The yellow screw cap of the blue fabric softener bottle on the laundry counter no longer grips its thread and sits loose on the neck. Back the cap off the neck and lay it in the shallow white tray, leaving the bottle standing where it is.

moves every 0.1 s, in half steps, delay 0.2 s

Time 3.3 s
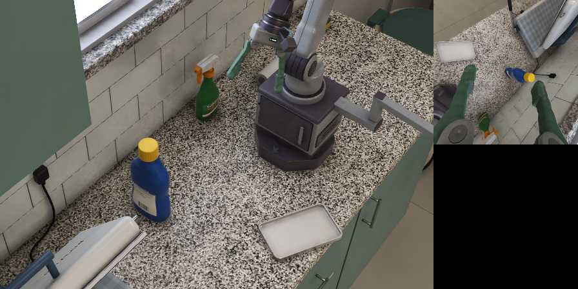C549 R529785544471584455405469503100

hold
R496504501497502499500
R488508502495504497500
R474516504492506496500
R458528507492510494500
R442540508489512493500
R428550510487514494500
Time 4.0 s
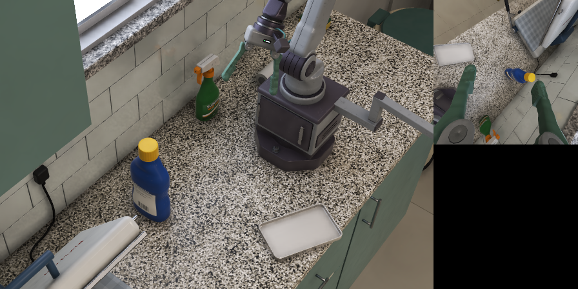C549 R525787544471583453405471508100

R420556513487514494500
R416558512485514492500
R415558510485514492500
R415560510487516494500
R415562508487516494500
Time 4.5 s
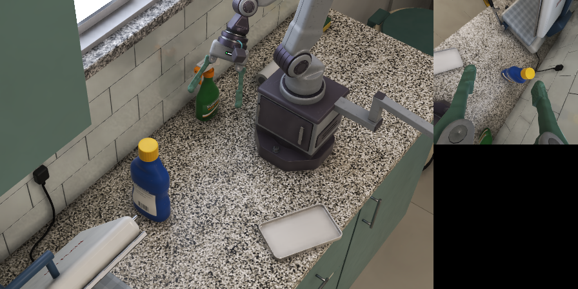C549 R504802548471579446405481523100

R416562506486514494500
R421560502486514494500
R426556498487516492500
R437548495487514494500
R449540493488512495500
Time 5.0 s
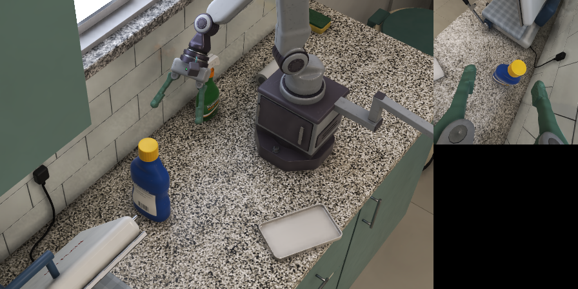C549 R482818550469574440408491538100

R466528492490510495500
R477518495492508496500
R489508497495506497500
R497502497
hold
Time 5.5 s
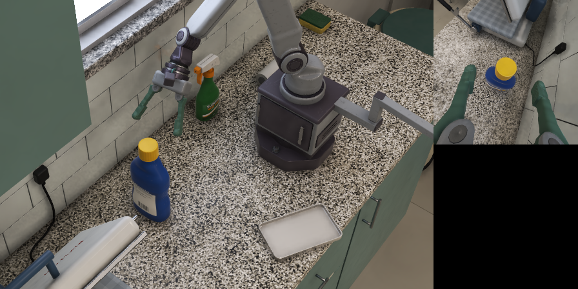C549 R471827549466570437412500547100

hold
R500502500
R498508494
R493516485
R487528473
R483538466498500501481
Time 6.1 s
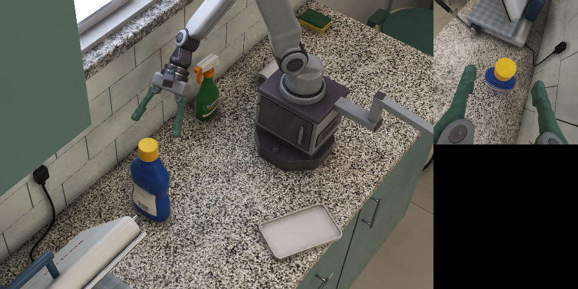C549 R471828548466570437412500548100

R483540466
R485534471501498502474
R489524478
R494514487
R496504495
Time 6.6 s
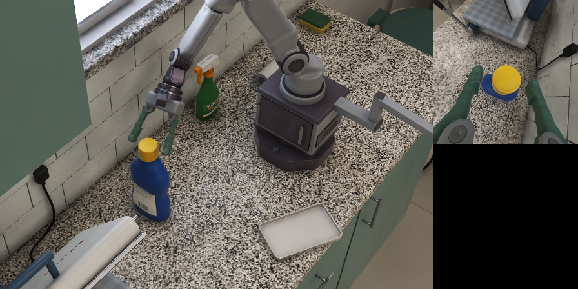C549 R467837540466569436412500547074

hold
hold
R500500500500500500460
R500500500500500500460
R500500500500500500460
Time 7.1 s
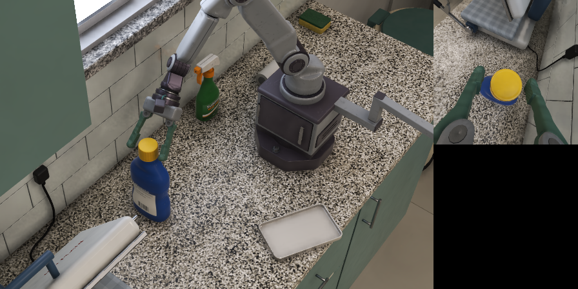C549 R466839538466569436412500547074

R500500500500500500460
R500500500500500500490
R500500500500500500490
R500500500500500500490
R500498500
R500496500
hold
R500494500
R500488500
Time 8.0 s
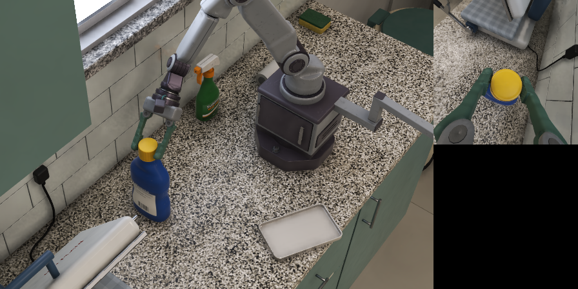C549 R466839538466569437412499547047

R501486502
R501480502
R500474500
R500472500
R500470500
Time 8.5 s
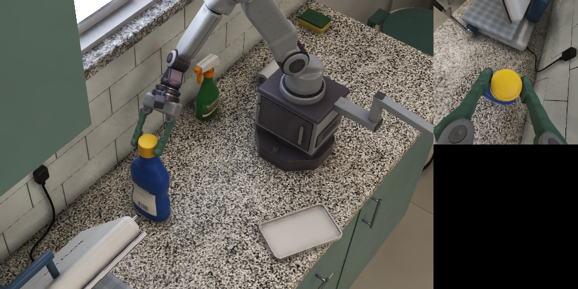C549 R466835538466569436412499547047

R500474500
R500480500
hold
R500496500
hold
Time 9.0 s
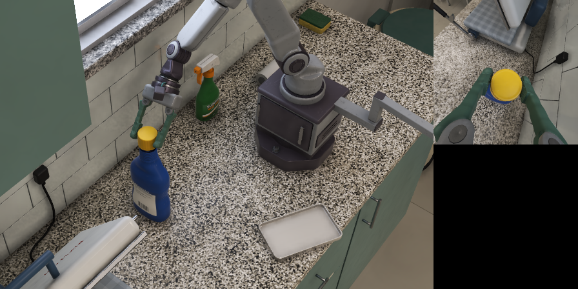C549 R466828538466569437412499547047

hold
R511500494500496500500
R524500490500490500500
R543504482500484500500
R562508476499478498500
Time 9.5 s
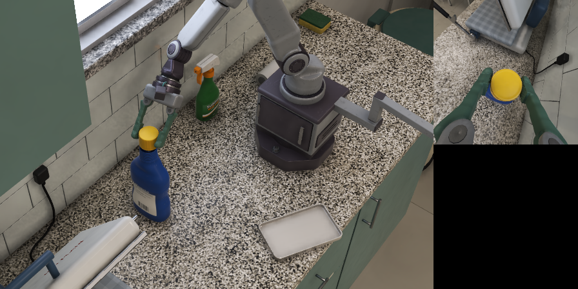C549 R468828537468569435410499544047

R580514468499472498500
R593520464500470500500
R600530464500470500500
R600536466500470500500
R600540466499470498500
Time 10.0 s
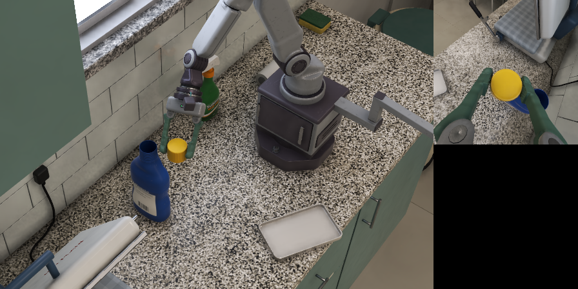C549 R487831530483569430403499524047

R597544467499468498500
R595550470500468500500
R594552472500470500500
R593556475500470500500
R591558477500470500500
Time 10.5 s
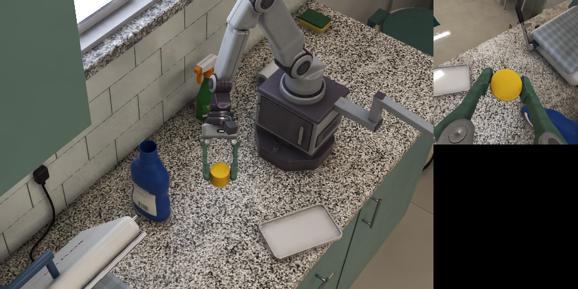C549 R514844521503569428400499495047

R590560480500470500500
R589562482499468498500
R586566485499468498500
R584570488500470500500
R582574493500470500500
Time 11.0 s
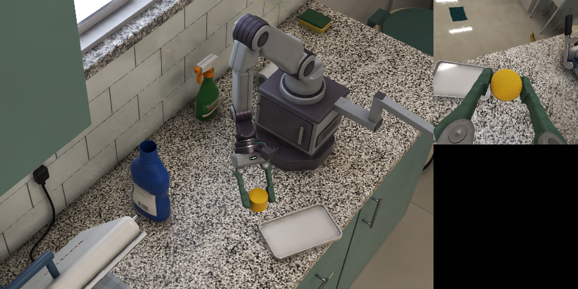C549 R539860515523569432405500468047

R577576498500470500500
R569574505500470500500
R559572513500470500500
R542562520500474500500
R526550523500476500500
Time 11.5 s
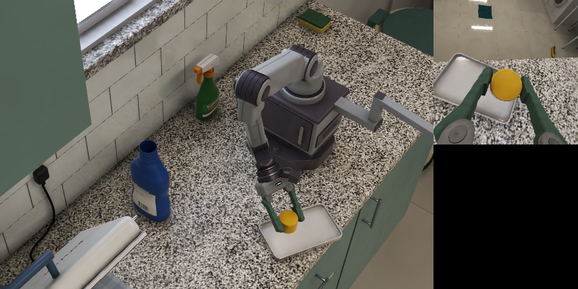C549 R559881514541569441418499442047

R514534519500480500500
R504520513502486499500
R501508508
hold
R500500500
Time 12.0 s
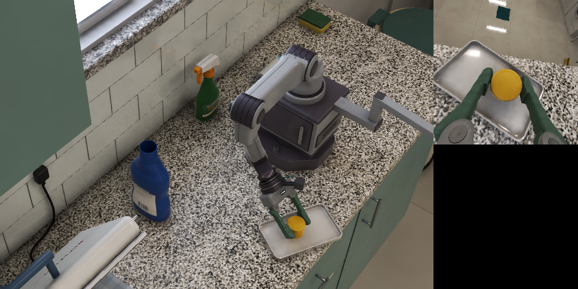C549 R565891519552569449430500429047

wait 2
R500504500
R500510500
R500512500
R500512500
R500510500
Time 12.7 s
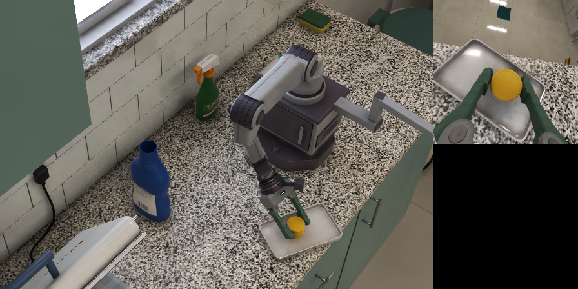C549 R565892519551569449430500429047

R500510500
R500512500
R500512500
R500510500
R500500500
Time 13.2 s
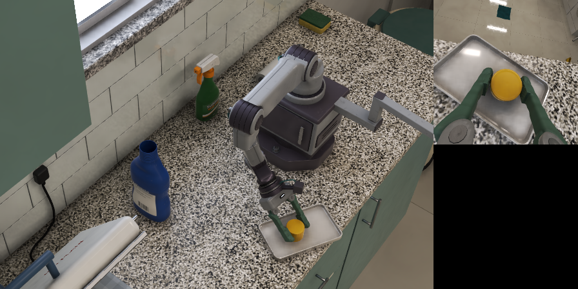C549 R565895519551569449430500429047

hold
hold
hold
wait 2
R500500500500500500523
hold
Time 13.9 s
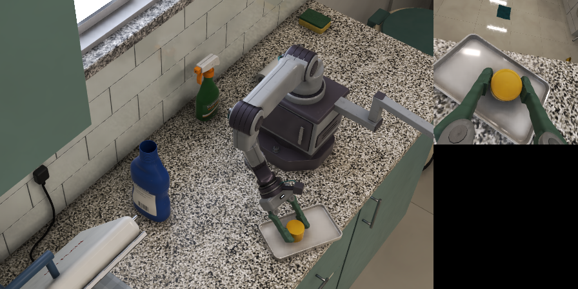C549 R565895519551569449430500429047

hold
hold
R498498501
R497490503
R496476506500500500530
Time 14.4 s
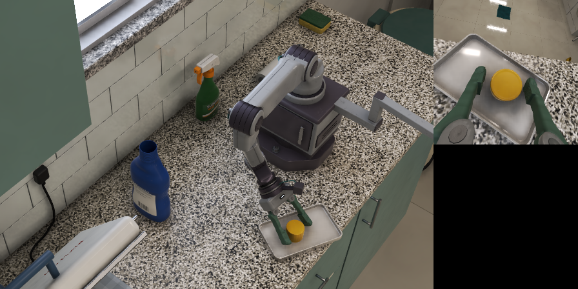C549 R565895519551569449430500429070

R492456509
R487442512
R486438515
R486446515
R489462512
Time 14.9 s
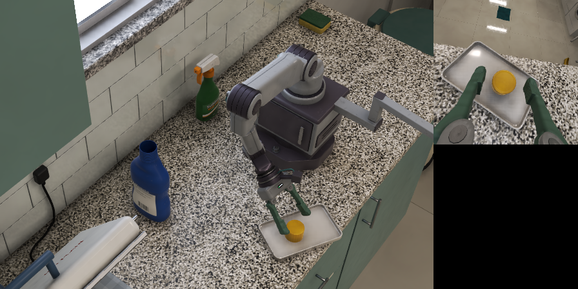C549 R562885521551569449430500429070

R494478506
R497490503
hold
hold
hold
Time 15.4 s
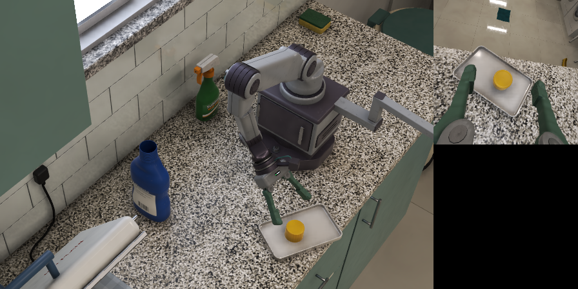C549 R560877523551569449430500429100

hold
hold
hold
hold
hold
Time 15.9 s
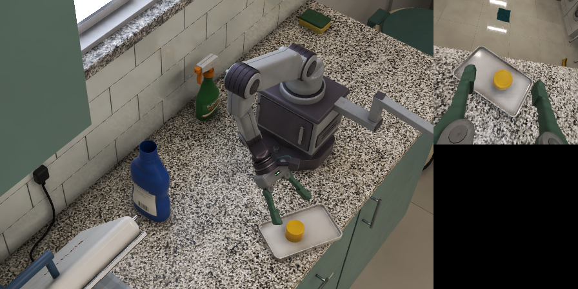C549 R560877523551569449430500429100

hold
hold
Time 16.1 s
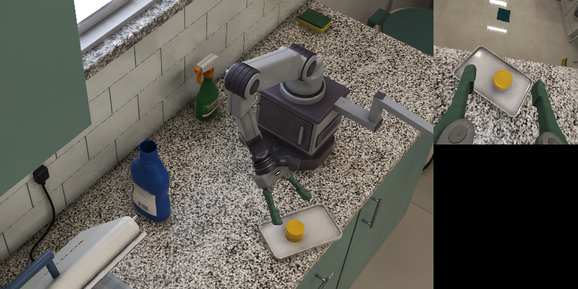C549 R560877523551569449430500429100

hold
hold
hold
hold
hold
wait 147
done
